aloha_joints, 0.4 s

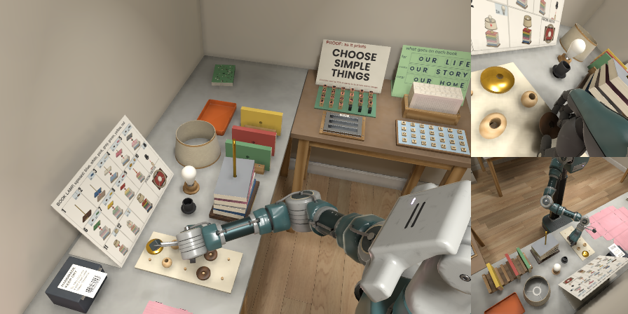R joints 39 43 -53 88 19 -95 104, 560 -315 17, 1 0 -100, 34 -94 0, 23, tips 16 20 106, 16 73 107, 6 44 70, -10 40 62, -21 39 56. Torso joints 720. Base. Camera 231 273 1054, 21 -69 -69, -96 -28 -1
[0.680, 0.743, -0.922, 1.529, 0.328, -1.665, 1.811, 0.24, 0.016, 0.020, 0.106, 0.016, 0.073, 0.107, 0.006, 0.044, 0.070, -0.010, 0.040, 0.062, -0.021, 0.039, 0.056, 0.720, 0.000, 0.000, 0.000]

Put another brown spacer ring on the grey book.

[0.734, 0.865, -0.870, 1.709, 0.422, -1.715, 1.662, 0.09, 0.016, 0.023, 0.105, 0.017, 0.069, 0.106, 0.006, 0.044, 0.066, -0.010, 0.040, 0.059, -0.021, 0.040, 0.053, 0.719, 0.000, 0.000, 0.000]
